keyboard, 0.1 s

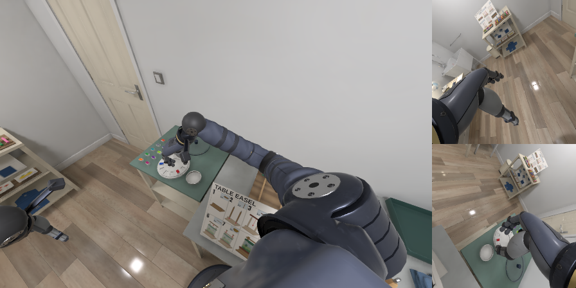R -152 463 370, 9 99 14, -100 9 3, 34, tips 15 22 124, 24 71 125, 6 72 125, -10 40 66, -22 39 60. L -495 483 126, 0 100 0, 96 0 -29, 96, tips 15 12 123, 21 -106 124, 4 -106 125, -13 -107 122, -28 -104 102. Base. Head -38 44. Camera 1601, 0 70 72, 100 0 0

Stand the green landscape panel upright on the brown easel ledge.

R> x1 B 0 0 -3.1
